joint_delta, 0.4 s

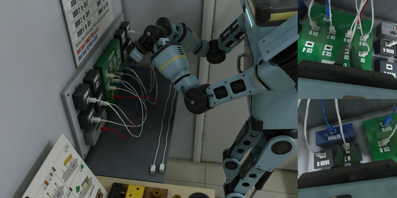R joints 35 16 -13 104 11 -83 17, 579 -257 995, 70 0 -71, 1 100 0, 15. L joints 51 -14 -35 85 -12 -92 35, 580 -27 1057, 71 0 -71, 1 100 1, 15. Torso joints 517. Base. Camera 264 961 1630, 17 -79 -59, -98 -17 -5

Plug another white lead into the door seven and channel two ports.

R502499500496499504500485 L501500502496500505500485 B500500500
